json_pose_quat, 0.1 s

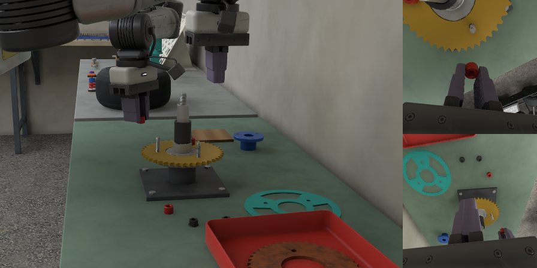R 505 -335 272, 0 0 -100, -97 -24 0, 0. L 361 -118 148, 5 -4 -100, -62 -79 0, 17. Base. Camera 419 -1238 418, 7 96 -27, 100 -6 3
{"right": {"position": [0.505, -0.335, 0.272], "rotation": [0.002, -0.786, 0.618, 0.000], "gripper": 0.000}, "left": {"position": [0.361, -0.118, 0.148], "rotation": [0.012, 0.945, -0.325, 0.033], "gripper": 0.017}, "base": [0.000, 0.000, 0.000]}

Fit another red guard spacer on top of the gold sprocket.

{"right": {"position": [0.504, -0.335, 0.272]}, "left": {"position": [0.387, -0.133, 0.161], "rotation": [0.011, 0.945, -0.325, 0.035], "gripper": 0.009}}
